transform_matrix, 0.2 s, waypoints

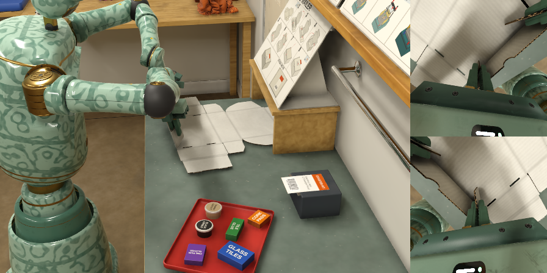R 456 -43 55, 21 14 -97, 90 -41 13, 4. L 447 93 60, 22 -10 -97, -81 -57 -13, 6. Base. Camera 337 -1616 933, 12 86 -50, 99 -15 -3
right matrix: 0.383 0.900 0.207 0.456 0.900 -0.414 0.135 -0.043 0.208 0.135 -0.969 0.055; gripper: 0.004
left matrix: 0.537 -0.814 0.220 0.447 -0.819 -0.566 -0.097 0.093 0.204 -0.127 -0.971 0.060; gripper: 0.006
base: 0.000 0.000 0.000

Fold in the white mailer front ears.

right matrix: 0.145 0.981 0.125 0.416 0.965 -0.169 0.201 -0.031 0.218 0.091 -0.972 0.055; gripper: 0.000
left matrix: 0.328 -0.930 0.166 0.418 -0.923 -0.353 -0.156 0.074 0.203 -0.102 -0.974 0.055; gripper: 0.004
